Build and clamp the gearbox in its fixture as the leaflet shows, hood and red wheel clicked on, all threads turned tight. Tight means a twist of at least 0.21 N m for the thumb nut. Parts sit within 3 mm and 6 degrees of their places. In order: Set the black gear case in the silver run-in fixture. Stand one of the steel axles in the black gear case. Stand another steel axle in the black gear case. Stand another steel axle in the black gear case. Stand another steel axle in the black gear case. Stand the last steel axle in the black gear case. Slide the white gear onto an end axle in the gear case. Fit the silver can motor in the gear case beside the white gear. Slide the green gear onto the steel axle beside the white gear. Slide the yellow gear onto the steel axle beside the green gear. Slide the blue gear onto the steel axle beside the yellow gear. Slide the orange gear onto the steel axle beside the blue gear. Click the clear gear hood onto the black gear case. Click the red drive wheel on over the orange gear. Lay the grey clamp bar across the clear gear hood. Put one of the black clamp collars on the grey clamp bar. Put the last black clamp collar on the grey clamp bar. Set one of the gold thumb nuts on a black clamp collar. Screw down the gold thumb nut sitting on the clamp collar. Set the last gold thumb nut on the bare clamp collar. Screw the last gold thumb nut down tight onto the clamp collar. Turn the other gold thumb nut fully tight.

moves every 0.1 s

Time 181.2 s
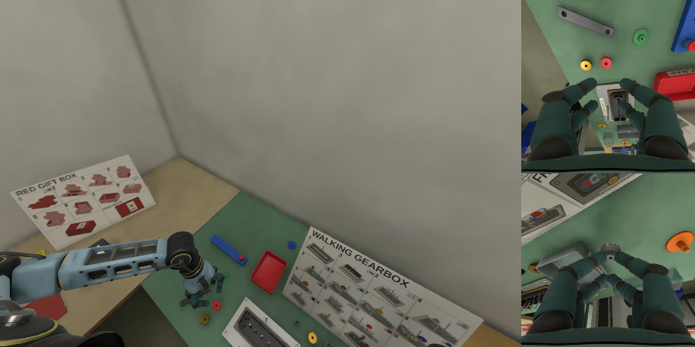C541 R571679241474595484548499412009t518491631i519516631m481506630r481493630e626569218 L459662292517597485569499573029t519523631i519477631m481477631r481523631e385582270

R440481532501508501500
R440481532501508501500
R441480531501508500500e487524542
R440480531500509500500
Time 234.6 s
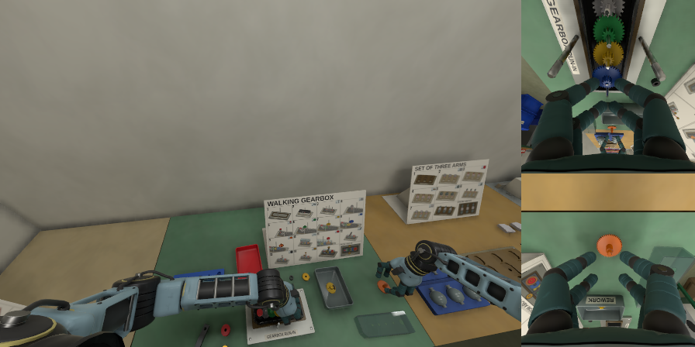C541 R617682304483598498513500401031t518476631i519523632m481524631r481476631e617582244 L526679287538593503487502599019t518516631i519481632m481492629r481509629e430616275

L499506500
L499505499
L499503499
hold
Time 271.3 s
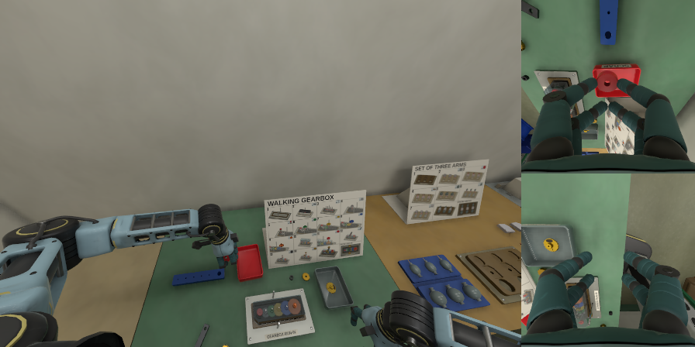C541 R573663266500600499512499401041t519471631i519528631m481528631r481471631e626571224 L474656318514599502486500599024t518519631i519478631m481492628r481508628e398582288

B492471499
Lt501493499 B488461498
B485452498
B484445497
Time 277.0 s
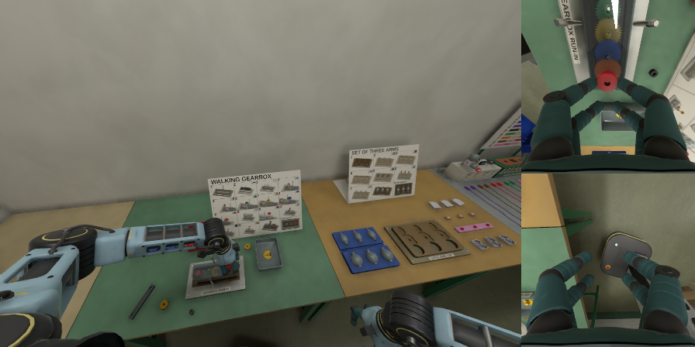C541 R572663266500600499512499401041t519471631i519528631m481528631r481471631e625571225 L473674319514599502486500599025t518520631i519478632m481486629r481513629e401589288

L500504499
L500504499
L500504499
L499505499
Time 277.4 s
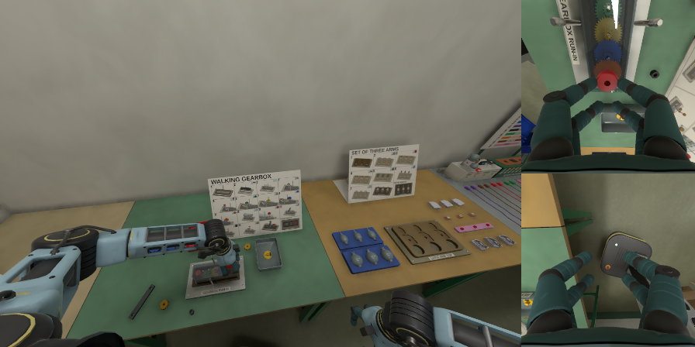C541 R572663266500600499512499401041t519471631i519528631m481528631r481471631e625571225 L473675319514599502486500599025t518520631i519478632m481486629r481513629e402590288

L499505499
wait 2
L500499499m500501500r500499500
Li500510497
hold
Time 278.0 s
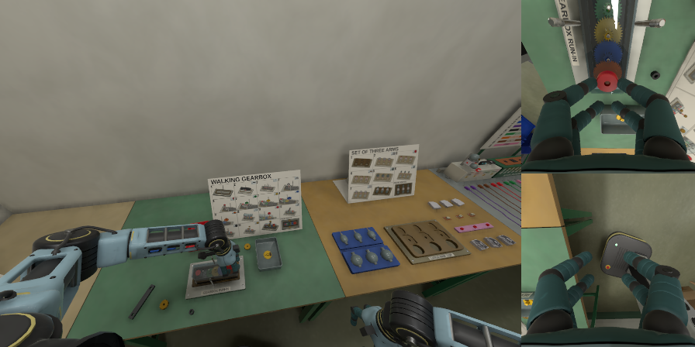C541 R572663266500600499512499401041t519471631i519528631m481528631r481471631e625571225 L473676319514599502486500599025t518520631i519478632m481487629r481513629e402590288

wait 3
Lt500496499i500507498
Lt500499500i500502500
Lt500501500i500499500m500499500r500501500
Lt500503500i500497500m500496500r500504500
Lt500504499i500496499m500495500r500505500
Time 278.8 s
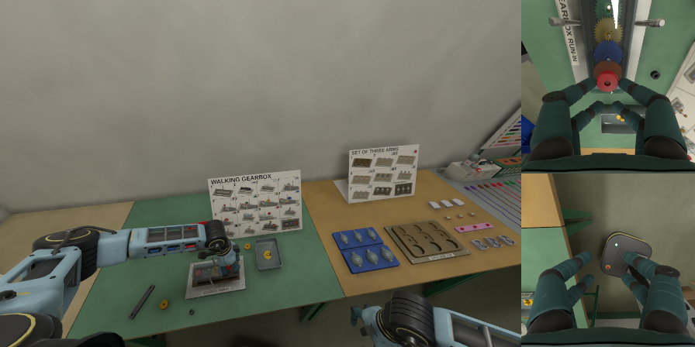C541 R572663266500600499512499401041t519471631i519528631m481528631r481471631e625571225 L473676319514599502486500599029t518522632i519476632m481485629r481514629e402590288

Lt500504500i500496500
Lt500502500i500500499m500495501r500506501
Lt501500500i500502500m500495501r500506501
Lt500499500m500495501
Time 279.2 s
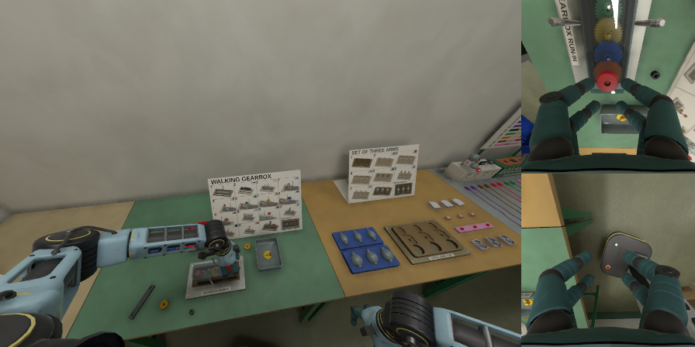C541 R572663266500600499512499401041t519471631i519528631m481528631r481471631e625571225 L473676319514599502486500599033t519525631i519475631m481480630r481520630e402590288

Lr500504501
L499499499i500501500
L499497499m500498501
L500494499t500494500i500505500m500503501r500496501
L500493500
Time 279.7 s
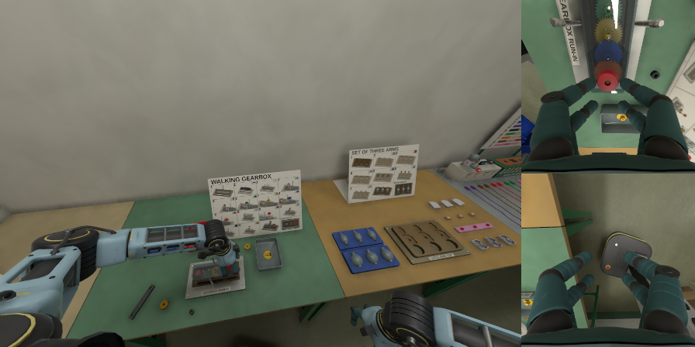C541 R572663266500600499512499401041t519471631i519528631m481528631r481471631e625571225 L473675319514599502486500599031t518524631i519476631m481477631r481523631e402590288

L500493500t500494500i500505500m500505500r500495500
L500494499t500495500i500506500m500506500r500494500
Lt500498500i500503500m500503500r500497500
L499498499t500496498i500506498m500506498r500493498
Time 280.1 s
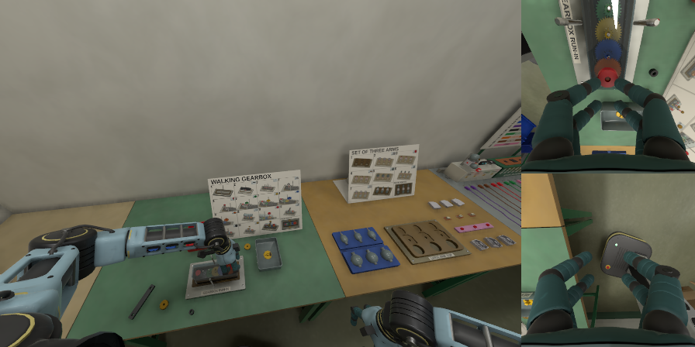C541 R572663266500600499512499401041t519471631i519528631m481528631r481471631e625571225 L473673319514599502486500599017t518516631i519483631m481483631r481517631e401589288

Lt500498499i500501499m500501499r500498499
L499502500t500496499i500506498m500506498r500494498
L499504499t500494498i500509497m500509497r500491497
L500506499r500492497
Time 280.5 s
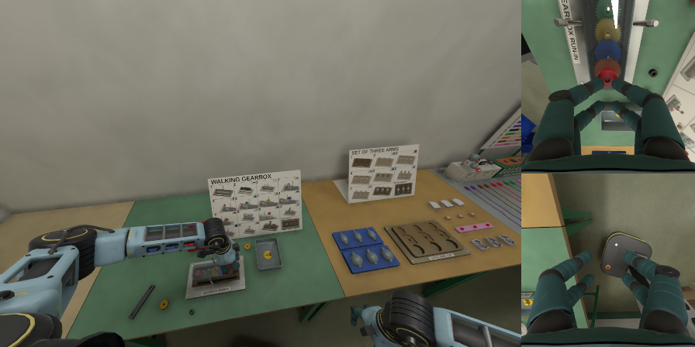C541 R572663266500600499512499401041t519471631i519528631m481528631r481471631e625571225 L473673319514599502486500599009t518512630i519487630m481487630r481512630e401589288

L500507499t500503502i500497502m500497502r500504502
L500508499t500505503i500494503
L499509498t500506503i500492504
L499509499i500490505r500503501
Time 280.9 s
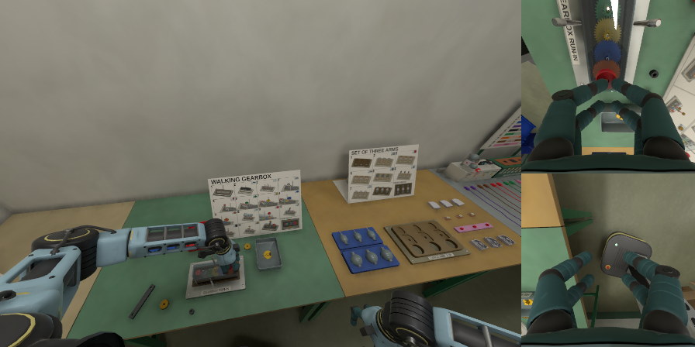C541 R572664267500600500512500401041t519471631i519528631m481528631r481471631e625571226 L473675320514599502486500599003t518512631i519492628m481487631r481513631e402590289

Lt501505501i500489505
Li500487505
Lt501505501i500486506
Lt500504501i500484506
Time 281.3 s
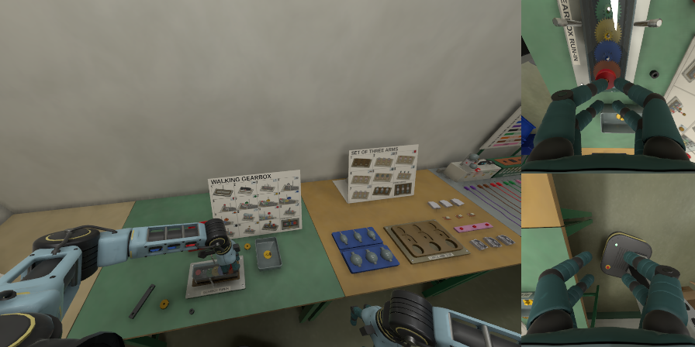C541 R572664267500600500512500401041t519471631i519528631m481528631r481471631e625571226 L473675320513599502486500599008t519516631i519492628m481486631r481514631e402590289

Lt500501501i500484507
L500504499t500498500i500483507
L500497499i500481507
L497488498i500481507
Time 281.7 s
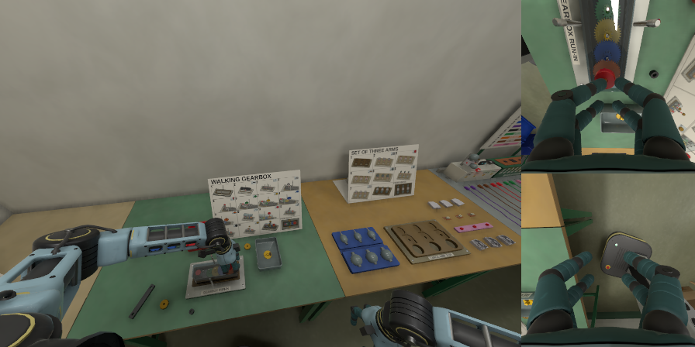C541 R572663267500600499512500401041t519471631i519528631m481528631r481471631e625571225 L473674320513599502486500599010t519516632i519490630m481486631r481514631e402590289

L493477496500501499500t500499499i500481506
L479474491501503500500t500510500i500478501m500488500r500512500
L461481485500506500500t500522500i500483497m500476500r500524500
L445493479500509501500t500532500i500479496m500467500r500533500
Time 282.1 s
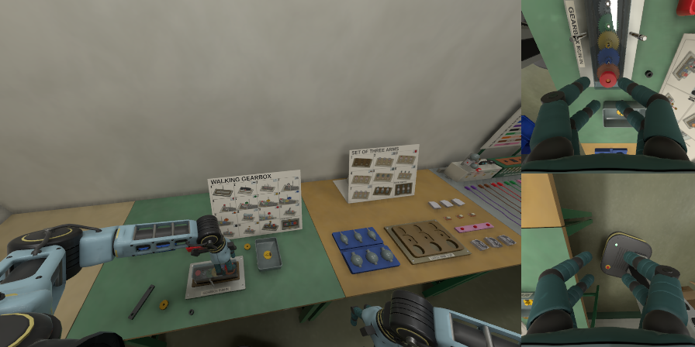C541 R572663266500600499512499401041t519471631i519528631m481528631r481471631e625571225 L468667317514599502489500599044t519525632i519465634m481477632r481524632e396585285

L436502477500511501500t500536499i500474497m500462499r500538499
L432508476500512501500t500530499i500474498m500467499r500532499
L431510475499512501500i500482499m500479499
L431511475499511502500
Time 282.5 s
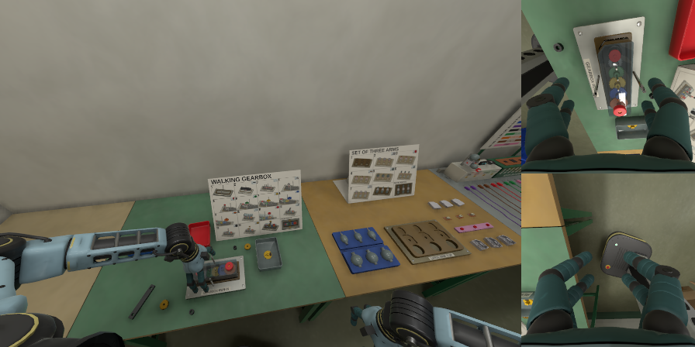C541 R573663266500600499512499401041t519471631i519528631m481528631r481471631e625571225 L450669311513599500500500600106t519562632i519439632m481440632r481560632e384575275

L431510475500511502500
L431510475500511502500
L430511475500512502500
L430511475500512502500
